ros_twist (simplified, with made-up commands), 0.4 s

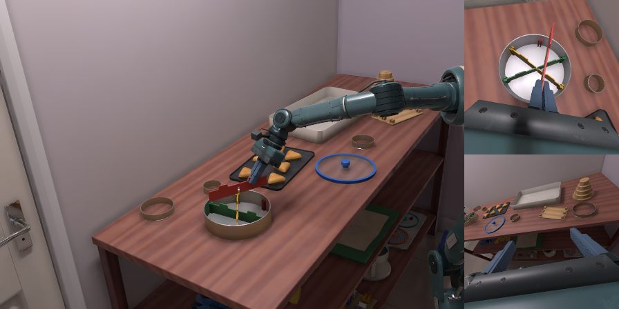R 444 -132 270, 32 83 -45, 91 -40 -9, 110. L -59 855 119, -25 53 -81, 90 43 0, 2. Base. Camera -1384 842 864, 90 5 -44, 2 -100 -7

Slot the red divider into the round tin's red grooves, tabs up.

right_twist: {linear: {x: 0.000, y: 0.000, z: 0.000}, angular: {x: 0.00, y: 0.00, z: 0.00}}
right_gripper: {position: 0.110}
left_twist: {linear: {x: -0.036, y: 0.019, z: -0.055}, angular: {x: 0.00, y: 0.01, z: 0.13}}
left_gripper: {position: 0.003}
cmd_vel: {linear: {x: 0.000, y: 0.000}, angular: {z: 0.000}}
